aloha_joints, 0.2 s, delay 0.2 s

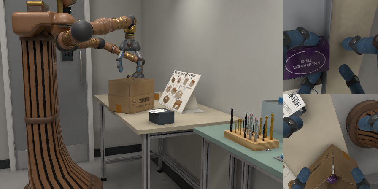R joints 79 95 -74 131 104 -99 -73, 479 -362 329, 0 0 -100, -61 80 0, 132, tips 0 -76 179, 75 0 179, 0 76 179, -75 0 179. L joints 66 93 -115 86 78 -77 -5, 645 644 56, -10 33 -94, -86 45 24, 66, tips 0 41 176, 46 5 177, -4 -45 177, -36 0 174. Torso joints 373. Base. Camera 285 -2208 467, 14 98 -16, 99 -14 0
[1.148, 1.615, -2.005, 1.502, 1.360, -1.352, -0.087, 0.34, 0.000, 0.041, 0.176, 0.046, 0.005, 0.177, -0.004, -0.045, 0.177, -0.036, 0.000, 0.174, 1.374, 1.653, -1.286, 2.294, 1.823, -1.727, -1.271, 0.67, 0.000, -0.076, 0.179, 0.075, 0.000, 0.179, 0.000, 0.076, 0.179, -0.075, 0.000, 0.179, 0.373, 0.000, 0.000, 0.000]

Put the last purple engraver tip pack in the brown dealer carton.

[1.151, 1.617, -2.003, 1.504, 1.360, -1.353, -0.088, 0.26, 0.000, 0.040, 0.175, 0.036, 0.000, 0.174, 0.000, -0.035, 0.174, -0.036, 0.000, 0.174, 1.374, 1.653, -1.286, 2.294, 1.823, -1.727, -1.270, 0.68, 0.000, -0.075, 0.179, 0.075, 0.000, 0.179, 0.000, 0.076, 0.179, -0.076, 0.000, 0.179, 0.373, 0.000, 0.000, 0.000]
